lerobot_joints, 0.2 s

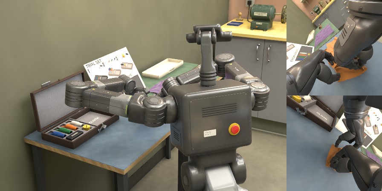R joints 106 8 -99 113 55 -73 84, 414 110 21, 0 -1 -100, 87 50 0, 0, tips 15 41 125, 21 53 126, 4 49 125, -13 47 122, -28 49 109. L joints 112 57 -107 117 82 -42 17, 488 145 37, 4 -5 -100, -67 74 -6, 35, tips 15 -22 124, 24 -72 125, 6 -72 125, -10 -40 66, -22 -39 60. Torso joints 184. Base. Camera -1264 649 862, 89 -26 -37, -29 -96 -2
{"right_j1.pos": 106.1, "right_j2.pos": 7.9, "right_j3.pos": -99.4, "right_j4.pos": 112.9, "right_j5.pos": 55.4, "right_j6.pos": -72.6, "right_j7.pos": 83.6, "right_grip.pos": 0, "right_thumb_x.pos": 15.2, "right_thumb_y.pos": 41.5, "right_thumb_z.pos": 124.9, "right_index_x.pos": 21.4, "right_index_y.pos": 52.6, "right_index_z.pos": 126.2, "right_middle_x.pos": 3.6, "right_middle_y.pos": 49.0, "right_middle_z.pos": 125.4, "right_ring_x.pos": -12.8, "right_ring_y.pos": 47.2, "right_ring_z.pos": 122.0, "right_little_x.pos": -27.6, "right_little_y.pos": 48.9, "right_little_z.pos": 109.3, "left_j1.pos": 111.6, "left_j2.pos": 56.7, "left_j3.pos": -106.7, "left_j4.pos": 117.2, "left_j5.pos": 81.7, "left_j6.pos": -41.8, "left_j7.pos": 17.1, "left_grip.pos": 37, "left_thumb_x.pos": 15.1, "left_thumb_y.pos": -21.6, "left_thumb_z.pos": 124.3, "left_index_x.pos": 23.8, "left_index_y.pos": -71.6, "left_index_z.pos": 125.3, "left_middle_x.pos": 6.3, "left_middle_y.pos": -72.4, "left_middle_z.pos": 124.9, "left_ring_x.pos": -10.3, "left_ring_y.pos": -40.2, "left_ring_z.pos": 66.4, "left_little_x.pos": -21.7, "left_little_y.pos": -38.6, "left_little_z.pos": 60.0, "t1.pos": 183.8, "forward.pos": 0.0, "left.pos": 0.0, "turn_left.pos": 0.0}

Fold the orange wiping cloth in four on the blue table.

{"right_j1.pos": 106.1, "right_j2.pos": 8.0, "right_j3.pos": -99.4, "right_j4.pos": 112.8, "right_j5.pos": 55.4, "right_j6.pos": -72.5, "right_j7.pos": 83.5, "right_grip.pos": 0, "right_thumb_x.pos": 20.8, "right_thumb_y.pos": 83.9, "right_thumb_z.pos": 99.6, "right_index_x.pos": 18.6, "right_index_y.pos": 27.4, "right_index_z.pos": 113.5, "right_middle_x.pos": 4.7, "right_middle_y.pos": 38.5, "right_middle_z.pos": 119.0, "right_ring_x.pos": -12.8, "right_ring_y.pos": 47.9, "right_ring_z.pos": 121.9, "right_little_x.pos": -27.6, "right_little_y.pos": 48.9, "right_little_z.pos": 109.3, "left_j1.pos": 110.5, "left_j2.pos": 59.1, "left_j3.pos": -107.2, "left_j4.pos": 118.8, "left_j5.pos": 80.6, "left_j6.pos": -40.8, "left_j7.pos": 16.5, "left_grip.pos": 29, "left_thumb_x.pos": 15.1, "left_thumb_y.pos": -25.6, "left_thumb_z.pos": 124.3, "left_index_x.pos": 23.8, "left_index_y.pos": -67.6, "left_index_z.pos": 125.3, "left_middle_x.pos": 6.3, "left_middle_y.pos": -68.4, "left_middle_z.pos": 124.9, "left_ring_x.pos": -10.4, "left_ring_y.pos": -40.3, "left_ring_z.pos": 66.5, "left_little_x.pos": -21.4, "left_little_y.pos": -38.6, "left_little_z.pos": 60.0, "t1.pos": 183.8, "forward.pos": 0.0, "left.pos": 0.0, "turn_left.pos": 0.0}
